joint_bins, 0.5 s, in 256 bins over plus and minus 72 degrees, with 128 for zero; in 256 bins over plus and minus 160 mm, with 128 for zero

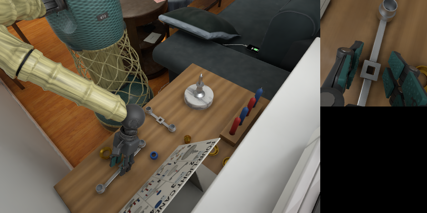R joints 114 26 30 97 87 66 141, 792 -329 38, 10 -52 -85, -98 -22 2, 44. Torso joints 579. Base. Camera 1131 -318 752, -51 32 -80, 62 78 -9

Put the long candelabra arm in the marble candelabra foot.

128 128 128 128 128 128 128 46 128 128 128 128
